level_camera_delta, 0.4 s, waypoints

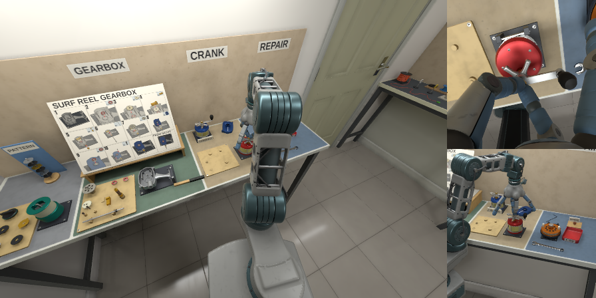R 128 533 603, 0 100 0, 79 0 -61, 0, tips 0 -7 157, 105 0 152, 0 8 157, -103 0 153. Camera 667, 0 72 69, 100 0 0

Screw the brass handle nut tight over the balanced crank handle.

R500502500499574500500t500527480i495500503m500462468r498500499
